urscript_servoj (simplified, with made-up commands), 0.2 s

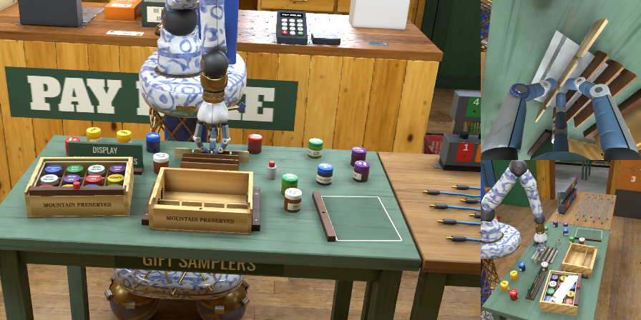R joints -23 34 1 135 -1 11 25, 349 126 45, -1 0 -100, 100 0 -1, 19, tips 0 -17 147, 14 9 147, -16 9 147. Torso joints 590. Base. Camera 1914 210 760, -90 0 -43, -2 100 4
servoj([-0.3952, 0.6020, 0.0141, 2.3501, -0.0253, 0.1984, 0.4346])
rq_move(221)
set_thumb([0.000, -0.017, 0.147])
set_index([0.014, 0.009, 0.147])
set_middle([-0.016, 0.009, 0.147])
set_torso([0.590])
set_base([0.000, 0.000, 0.0000])

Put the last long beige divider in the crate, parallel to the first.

servoj([-0.3959, 0.6119, 0.0137, 2.3489, -0.0253, 0.1866, 0.4345])
rq_move(237)
set_thumb([0.000, -0.012, 0.147])
set_index([0.010, 0.006, 0.147])
set_middle([-0.012, 0.007, 0.147])
set_base([0.000, 0.000, 0.0001])
